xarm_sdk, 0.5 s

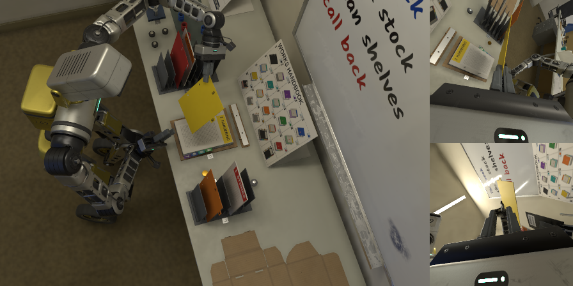R 334 35 136, 65 33 68, 54 43 -73, 22. L 448 192 322, 4 -77 -64, -70 -48 53, 1. Base. Camera 501 -643 1916, 1 35 -94, 99 15 6
right.set_servo_cartesian([334.1, 35.2, 136.4, -46.9, 5.9, -57.7])
right.set_gripper_position(173)
left.set_servo_cartesian([448.2, 191.7, 321.6, 140.4, -33.8, -31.1])
left.set_gripper_position(9)
base.move(0.0, 0.0, 0.0)

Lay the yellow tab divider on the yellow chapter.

right.set_servo_cartesian([325.3, 31.4, 145.0, -40.7, 6.3, -56.5])
left.set_servo_cartesian([431.6, 147.2, 330.4, 133.6, -28.5, -24.9])
left.set_gripper_position(0)
base.move(-0.1, 0.0, 0.0)
